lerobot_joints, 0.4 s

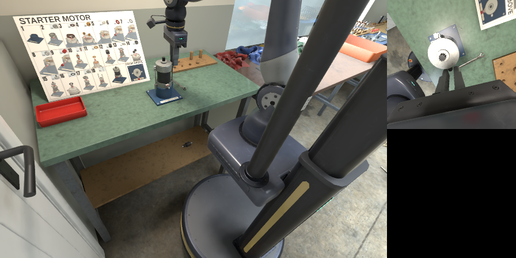R joints -23 24 88 0 68 -63, 446 168 1003, 0 1 -100, 100 -6 0, 14. Torso joints 481. Base. Camera -227 519 1353, 59 -43 -69, -51 -85 9
{"j1.pos": -23.3, "j2.pos": 23.8, "j3.pos": 88.4, "j4.pos": 0.4, "j5.pos": 67.5, "j6.pos": -63.3, "grip.pos": 12, "t1.pos": 481.3, "forward.pos": 0.0, "left.pos": 0.0, "turn_left.pos": 0.0}

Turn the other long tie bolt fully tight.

{"j1.pos": -23.2, "j2.pos": 22.3, "j3.pos": 86.5, "j4.pos": 0.4, "j5.pos": 70.9, "j6.pos": -63.4, "grip.pos": 12, "t1.pos": 481.4, "forward.pos": 0.0, "left.pos": 0.0, "turn_left.pos": 0.0}
